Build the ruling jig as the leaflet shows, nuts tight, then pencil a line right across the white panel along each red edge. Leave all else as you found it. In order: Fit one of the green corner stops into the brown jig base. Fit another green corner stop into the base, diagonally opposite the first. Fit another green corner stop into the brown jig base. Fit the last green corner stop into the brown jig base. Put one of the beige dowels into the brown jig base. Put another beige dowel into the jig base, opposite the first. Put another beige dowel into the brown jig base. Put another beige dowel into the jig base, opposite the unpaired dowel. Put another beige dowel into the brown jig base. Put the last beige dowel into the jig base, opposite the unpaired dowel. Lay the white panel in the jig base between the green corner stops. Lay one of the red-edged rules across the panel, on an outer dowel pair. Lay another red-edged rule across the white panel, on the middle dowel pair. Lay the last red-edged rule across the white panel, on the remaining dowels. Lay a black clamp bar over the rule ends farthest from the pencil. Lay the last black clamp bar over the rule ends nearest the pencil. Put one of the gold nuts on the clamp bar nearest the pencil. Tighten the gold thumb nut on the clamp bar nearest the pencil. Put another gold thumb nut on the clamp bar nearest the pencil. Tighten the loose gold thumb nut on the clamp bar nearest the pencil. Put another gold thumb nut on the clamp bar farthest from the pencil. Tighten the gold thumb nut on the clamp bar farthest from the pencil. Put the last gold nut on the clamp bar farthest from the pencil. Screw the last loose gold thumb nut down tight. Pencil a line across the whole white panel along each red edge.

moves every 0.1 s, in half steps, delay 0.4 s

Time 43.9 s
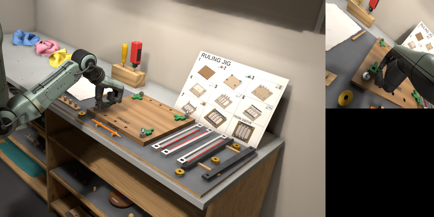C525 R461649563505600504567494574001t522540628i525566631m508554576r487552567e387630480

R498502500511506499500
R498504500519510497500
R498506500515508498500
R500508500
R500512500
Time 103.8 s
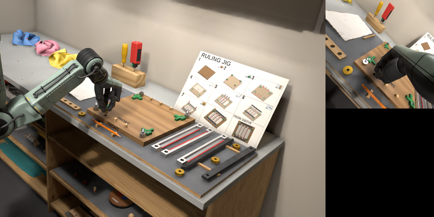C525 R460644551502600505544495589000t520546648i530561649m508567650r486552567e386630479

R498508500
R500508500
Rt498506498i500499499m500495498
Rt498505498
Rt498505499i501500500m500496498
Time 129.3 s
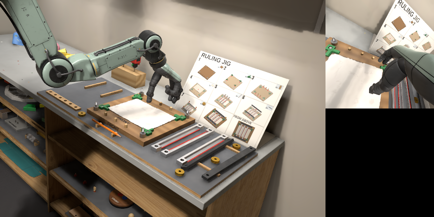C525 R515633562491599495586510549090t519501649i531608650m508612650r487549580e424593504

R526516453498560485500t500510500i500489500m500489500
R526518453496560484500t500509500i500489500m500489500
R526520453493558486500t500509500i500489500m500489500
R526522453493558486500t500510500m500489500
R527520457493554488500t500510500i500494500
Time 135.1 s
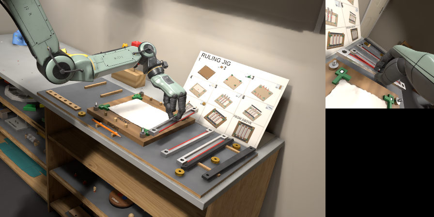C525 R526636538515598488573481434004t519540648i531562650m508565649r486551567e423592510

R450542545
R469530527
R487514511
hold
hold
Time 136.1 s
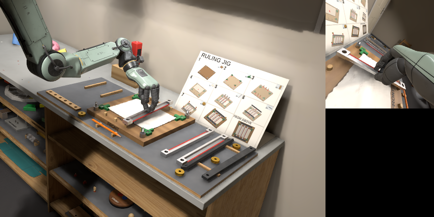C525 R503642559515598488573480434004t519541648i531562650m508565649r486551567e415593515

R505504497498510501500
R502504499500508502500
R500506498
R500508500
R500510500
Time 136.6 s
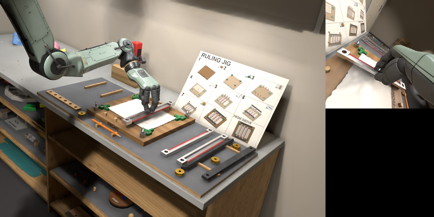C525 R503643558514598486570480431004t519541648i531562650m508565649r486551567e416592517

R502508500
R500508500t504518494
R500506500
hold
hold
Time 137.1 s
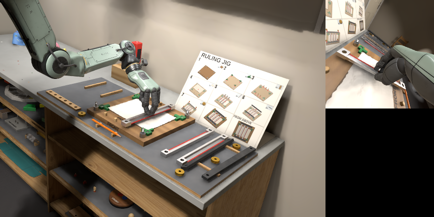C525 R503645558513598486568481429004t519541648i531562650m508565649r486551567e418591518

hold
hold
hold
R498498500
hold
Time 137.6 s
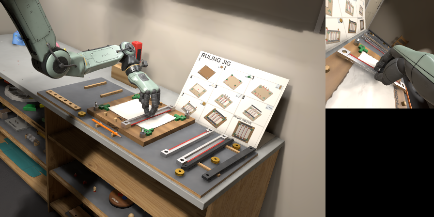C525 R504646558513598486568481429004t519541648i531563650m508565649r486551567e418591518

hold
hold
R500498500t503515496i497492497m500495498
Rt501506498i499496499m500498499
Rt500499500i501500500m499500500
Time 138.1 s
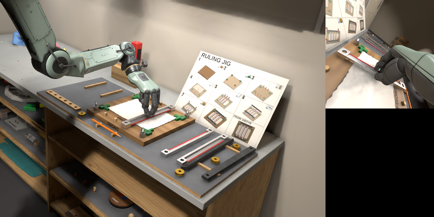C525 R503646558513598486568481429004t519541648i531563650m508565649r486551567e418591518

R500494500i501500500m500501500
R500482500i500501500
R503472495t500499500i499502500m500502500
R526468478t500497500i499506500m500506500r500499504
R552468457500498500500i500510500m500507500r500499506
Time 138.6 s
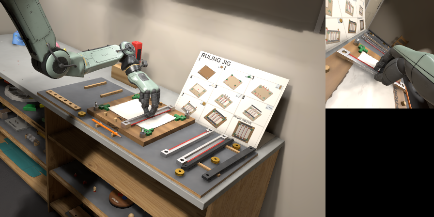C525 R503646558513598486568481429007t519539648i532563650m507566650r486551567e418591518

R573474440500496500500t501499500i500508500r500499506
R582484428500496500500t501501500r500499507
R587492425500496498500t501502500r500499506
R589496425499496498500r500499505
R587504425499496498500
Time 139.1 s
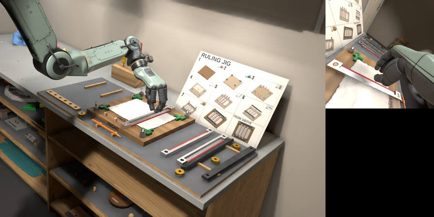C525 R511638551513598486569481430016t519537648i531571650m508572649r486550572e420591516

R587510425500494498500
R587516425
R584520426500496498500
R571520439
R555516454500496498500
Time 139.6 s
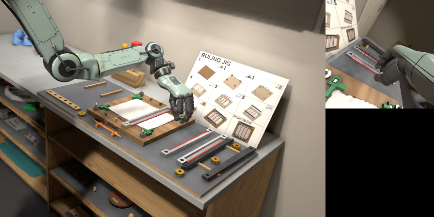C525 R535637531513598486571481433016t520538648i531573650m508573650r486549579e429589511

R531510475
hold
hold
hold
hold
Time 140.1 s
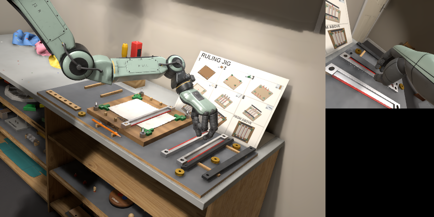C525 R554642514513598488574482435016t520539648i531573650m508573650r486549580e441585506

R500500500
R500510500
R500530500500502498500
R500540500
R500538502
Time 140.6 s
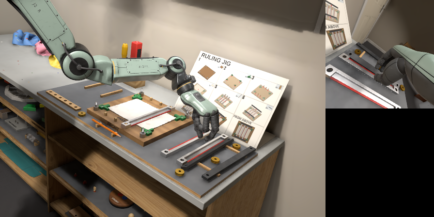C525 R554642514514598488574481435016t520539648i531573650m508573650r486549580e441585506

R498530501
R498522500
R500512500
R500504500
hold
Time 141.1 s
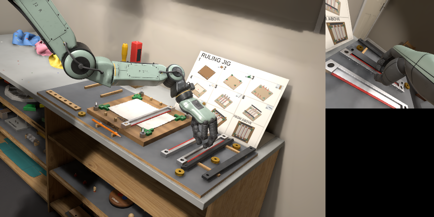C525 R554650514514598488573481435016t520539648i531573650m508573650r486549580e442584506

hold
Ri500497500m500499500
Rt500503501i500494500m500496501
Rm500496500
Rt500504500i500494500m500495500
Rt500506500i499500500m500494500
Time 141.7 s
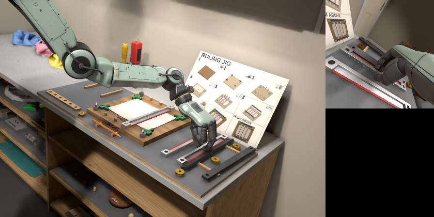C525 R554652514515598488573481435015t520539648i531573650m508573650r486549580e443584506

Rt500506500
Rt500501499m500497499
Rt500508497i500493499m500497498r500500499
Rt501515495i499490497m500494496r500500496
Rt502520493i498488496m499491495
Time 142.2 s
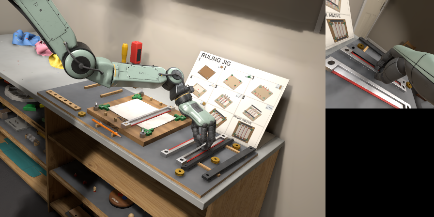C525 R554652514515598488573481435007t520542650i531568651m508568651r486549580e443584506

Ri498490496r500500496
Rr500500497
Rr500500497
Rr500501497
hold
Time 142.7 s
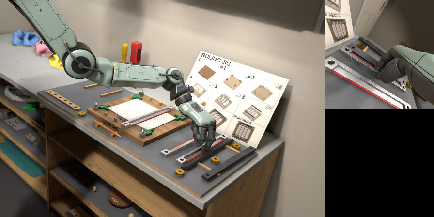C525 R554652514515598488573481435004t520543649i531566650m508567649r486549576e443584506

Rr500501497
R500498500
R500492500i497489496m500492497r500501497
R500482500
R497470503
R479450517
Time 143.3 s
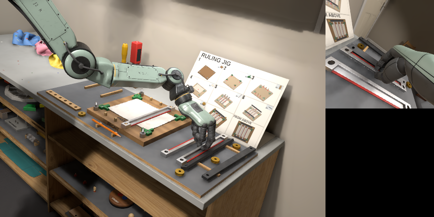C525 R554652514515598488573481434004t520544649i531566650m508567649r486550571e443584506

R458434537
R434438558
R416450574
R406458580
R406462582
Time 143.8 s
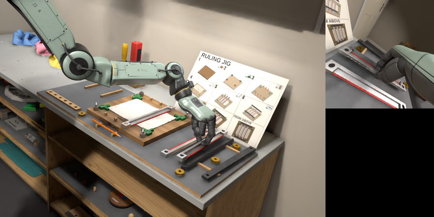C525 R552646515515598488573481435004t520544649i530566650m509567650r486551568e440585506

R403472583
R403484583
R403504583
R403522583
R405534584
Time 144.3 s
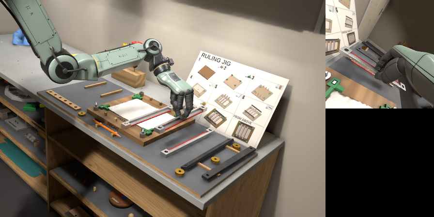C525 R530632535516598488573480435004t520544649i530566650m509567650r486551568e426591510

R408540578
R424540566
R442536550
R469520527
R489506510
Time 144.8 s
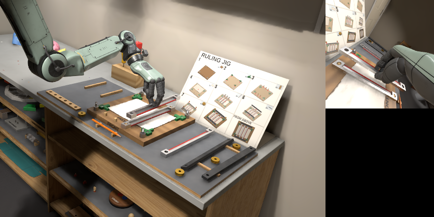C525 R504634557515598487573480435004t520544649i530566650m509567650r486551568e415593515

hold
hold
R500500500
R502504500500502500500
R502508500498504501500
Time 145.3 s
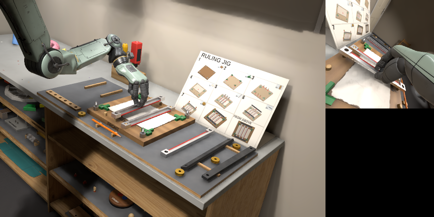C525 R491642568515598487573480435004t520544649i530566650m509567650r486551568e412592519

R502508500
R500508500
R498508500
R498510500
R500510500
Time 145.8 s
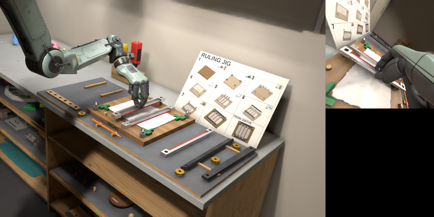C525 R492643568514598487572481434004t520544649i530566650m509567650r486551568e413592520

R500508500
R500504500
hold
hold
hold
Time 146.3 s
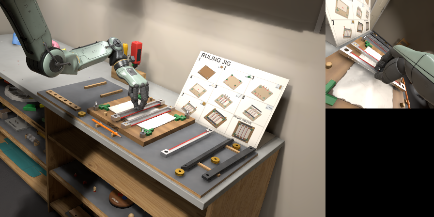C525 R491646568514598486572481433004t520544649i530566650m509567650r486551568e413591520

Rt503517495i499491497r500501499
Rt501507498i499496499m499496499
R500498500t499500500i499500500m500501500r500499500
R500494500t500500499i499501500r500499501
R500482500t500500499
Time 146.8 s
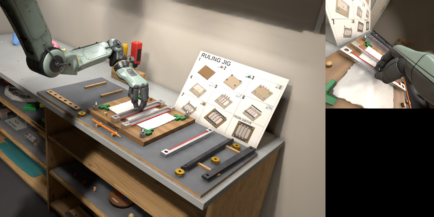C525 R491646568514598486572481433004t520544649i530566650m509567650r486551568e413591520

R505470495t500499500i500501500m500501500
R527466474503500503500t500497501i500505500m500504500r500499503
R554466449506502508500t500495501i501506500m500506500r500499506
R577472432508500510500t500498500r500498508
R589480423510500511500m500502500r500499507
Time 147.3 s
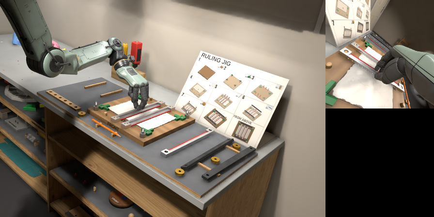C525 R492644568514598486572481433005t520543648i530567651m509568650r486551568e413591520

R593490418510500509500r500499505
R594496418510500509500r500500503
R593504416508500508500i500500499
R593510418508500508500
R593516418510498509500
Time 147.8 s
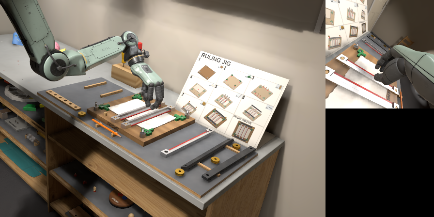C525 R507637554506600492573490432015t519539649i531573651m509574650r486549576e419592515

R590518421511500507500
R577520431509500506500
R561516447505500505500
R534510471504500501500
hold
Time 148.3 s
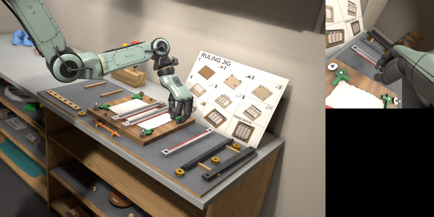C525 R532638532496600502574504433015t519539649i531573650m509573650r486549579e433588508

hold
hold
hold
hold
hold
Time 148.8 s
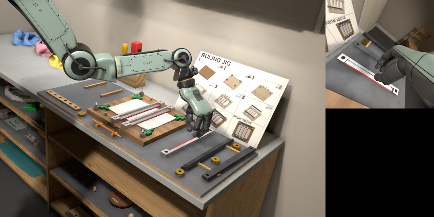C525 R545642520492599508573511433015t519539649i531573650m509573650r486549579e443584504

R500502500
hold
hold
hold
R501520502
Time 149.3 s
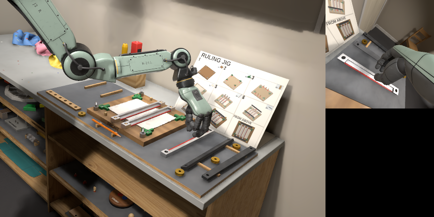C525 R545642521493599507573510433015t519539649i531573650m509573650r486549579e443584504

R501538502
R500540500
R500532500
R500524500
R498518500
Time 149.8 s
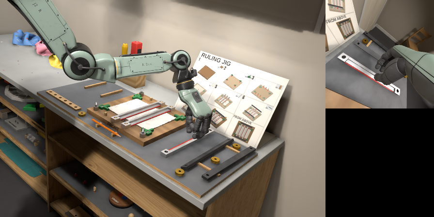C525 R545645521493599507573511433015t519539649i531573650m509573650r486549579e443584504

hold
hold
hold
R500500500
Rt500502500i500499500m500498500
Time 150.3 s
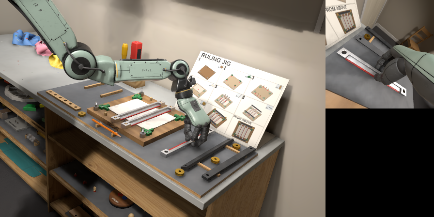C525 R545652521493599507573510433015t519539649i531573650m509573650r486549579e443584505

Rt500501500i500496500m500494500
hold
Ri500496500m500494500
Ri500495500m500500499
R500500500t501509498i499498499m499496498
Rt501516495i499496498m499494497r500500497
Rt502521493i498493497m499491496
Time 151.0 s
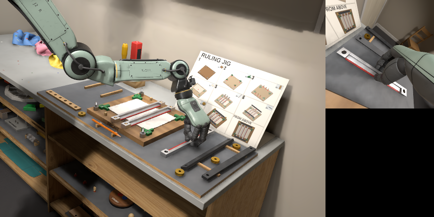C525 R545652521493599507573510433012t519539649i531570650m509569651r486549579e443584505

Rm499491496r500500496
Rm499490496r500500497
Rr500500497
Rr500500497
Rr500501497
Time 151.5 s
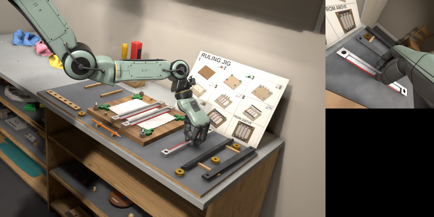C525 R545652521493599507573510433010t519539649i531569650m508568650r486549577e443584505

hold
Rt502521493r500501497
hold
R498498500r500501497
hold
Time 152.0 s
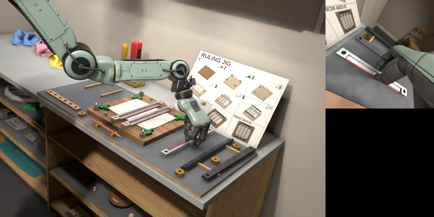C525 R545652521493599508573510433010t519539649i530568649m508568650r486549572e443584505

hold
R500494500
R500488500
R500480500
R498472501500498502500
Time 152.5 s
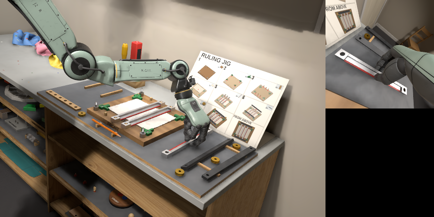C525 R545652521493599507573510433010t518539649i530567649m508568650r486551568e443584504

R489460512500484502500
R476452521500466500500
R467446527500456500500
R466444531500452500500
R465450533500450500500
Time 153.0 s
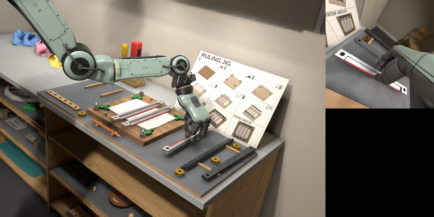C525 R544647521492599507575511434010t518539649i530567649m508568650r486551568e443584504

R465462533500450500500
R465476533500450502500
R465490533501450502500t503516495i499494498m500491496r500501499
R465498533502450500500
R463500532502448500500
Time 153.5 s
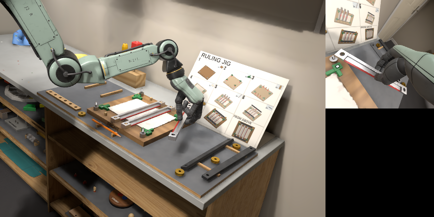C525 R535633529491600503595510472007t518541649i530567649m508567650r486551568e433590502

R465500533501448502500
R465500533501450502500
R465500533502450500500
R463502532502450500500
R463502532501450502500
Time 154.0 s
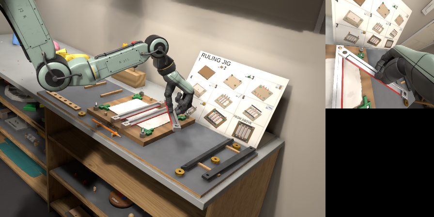C525 R525631538491600497597510520004t520543648i530567649m509566649r486552567e425593499

R465502533501450502500
R465502533501450502500
R463504532501450502500
R465504533501450502500
R465504533500450502500
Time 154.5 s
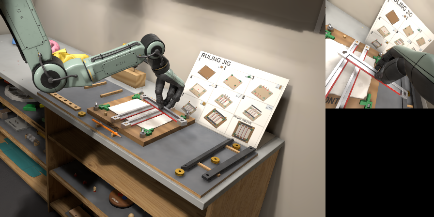C525 R516632547493599493577510563004t520543648i530567649m509566649r486552567e422594498

R463506532500450500500
R463506532501450502500t501516495i499492497
R463506532501450502500
R463506532501450502500
R463508532500450502500
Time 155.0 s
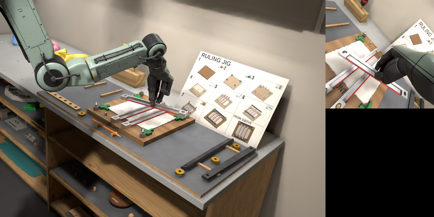C525 R506633555496599490539511591004t520543648i530567649m509566649r486552567e424594499

R466506531500452502500
R466508531500452502500
R463510532502450500500
R463510532502450500500
R462512530500450502500
